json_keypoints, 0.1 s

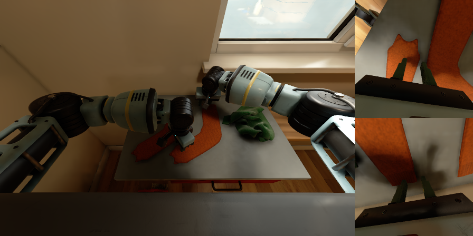R 652 -146 176, 30 -3 -95, 8 100 0, 36. L 410 -11 172, -1 0 -100, 86 51 -1, 36. Base. Head 0 52. Camera 177 0 654, 62 0 -79, 0 -100 0
{"right": {"points": [616.0, -142.6, 290.2, 649.8, -173.8, 175.8, 654.0, -117.7, 175.6]}, "left": {"points": [411.1, -11.4, 291.8, 434.0, 3.5, 171.6, 385.5, -25.3, 172.0]}, "base": [0.0, 0.0, 0.000], "head": [0.000, 0.907]}

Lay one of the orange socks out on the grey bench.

{"right": {"points": [617.1, -142.0, 281.6, 651.3, -173.2, 167.3, 655.5, -117.0, 167.2]}, "left": {"points": [411.0, -10.3, 283.7, 434.4, 3.6, 163.4, 385.9, -25.3, 163.9]}, "base": [0.1, -0.2, 0.000], "head": [0.002, 0.908]}
